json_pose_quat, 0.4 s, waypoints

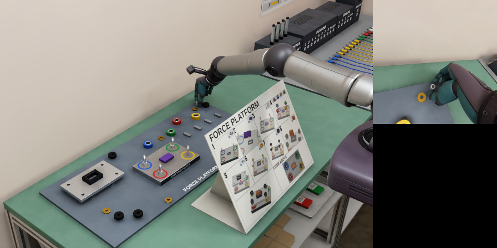R 823 -205 24, 14 16 -98, 76 -65 0, 14, tips 15 27 124, 15 68 125, 6 43 74, -10 40 66, -21 39 59. Base. Camera -165 1119 951, 52 -67 -53, -78 -62 1
{"arm": {"position": [0.823, -0.205, 0.024], "rotation": [0.044, -0.902, -0.418, -0.096], "gripper": 0.014, "thumb": [0.015, 0.027, 0.124], "index": [0.015, 0.068, 0.125], "middle": [0.006, 0.043, 0.074], "ring": [-0.010, 0.040, 0.066], "little": [-0.021, 0.039, 0.059]}, "base": [0.000, 0.000, 0.000]}

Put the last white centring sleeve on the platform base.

{"arm": {"gripper": 0.005, "thumb": [0.015, 0.032, 0.124], "index": [0.015, 0.060, 0.126], "middle": [0.006, 0.044, 0.073], "ring": [-0.010, 0.041, 0.066], "little": [-0.022, 0.039, 0.059]}}
